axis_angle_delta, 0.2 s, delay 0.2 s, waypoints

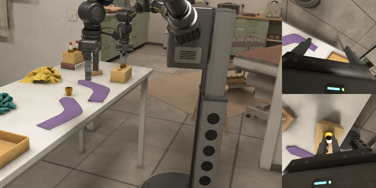R 393 -402 111, 0 0 -100, -96 -27 0, 17. L 408 467 284, 0 0 -100, 0 100 0, 110. Base. Camera 174 1539 601, 5 -94 -34, -100 -7 5

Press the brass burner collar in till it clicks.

right position: 0.0 0.0 -1.2; rotation: -0.34 -0.80 0.48 0.2
left position: 0.0 0.0 -0.1
base: 0.0 0.0 -0.1
